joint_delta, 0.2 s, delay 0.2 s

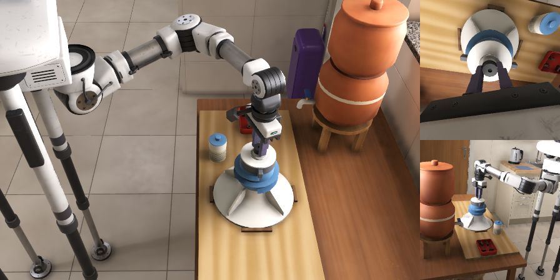R joints -21 100 82 98 79 97 95, 688 -245 237, 0 0 -100, -12 99 0, 28. Torso joints 627. Camera 325 -967 1078, 20 67 -72, 96 -29 1

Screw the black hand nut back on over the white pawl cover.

R500499500500501500511514
